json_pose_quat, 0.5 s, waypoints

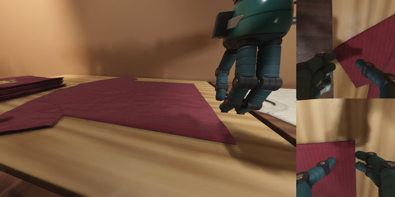R 391 -75 82, 0 0 -100, -100 0 0, 36, tips 0 -28 146, 12 26 146, -12 26 146. L 265 436 84, 0 1 -100, 100 0 0, 37, tips 0 28 145, 12 -26 147, -12 -26 147. Base. Head 15 22. Camera 186 24 152, 90 24 -37, 26 -97 0
{"right": {"position": [0.391, -0.075, 0.082], "rotation": [0.000, 0.706, -0.709, 0.000], "gripper": 0.036, "thumb": [0.000, -0.028, 0.146], "index": [0.012, 0.026, 0.146], "middle": [-0.012, 0.026, 0.146]}, "left": {"position": [0.265, 0.436, 0.084], "rotation": [0.004, -0.706, -0.708, -0.004], "gripper": 0.037, "thumb": [0.000, 0.028, 0.145], "index": [0.012, -0.026, 0.147], "middle": [-0.012, -0.026, 0.147]}, "base": [0.000, 0.000, 0.000], "head": [0.262, 0.384]}

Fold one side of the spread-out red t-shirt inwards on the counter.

{"right": {"position": [0.393, -0.076, 0.071], "rotation": [0.004, 0.705, -0.709, -0.002], "thumb": [0.000, -0.027, 0.145]}, "left": {"position": [0.267, 0.431, 0.074], "rotation": [0.006, -0.706, -0.708, -0.001], "index": [0.012, -0.027, 0.147], "middle": [-0.012, -0.027, 0.147]}}
